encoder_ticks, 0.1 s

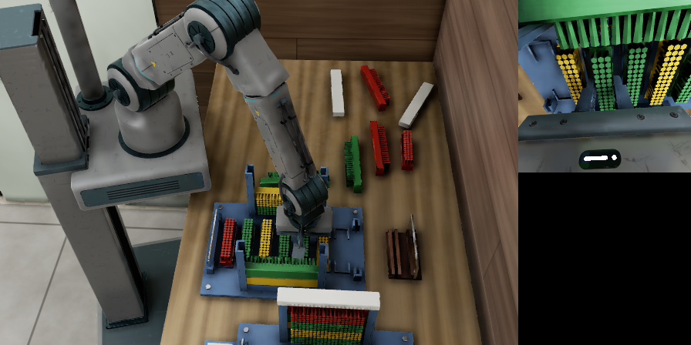R joints 53 41 4 119 15 28 40, 349 -291 848, 5 20 -98, -97 25 0, 24. Torso joints 564. Base. Camera 166 -1020 1928, 8 65 -75, 98 -18 -4
2656,2513,2089,3400,2223,2368,2502,24,564,0,0,2048

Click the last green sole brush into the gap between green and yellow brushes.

2658,2531,2092,3399,2226,2350,2496,0,564,0,0,2048
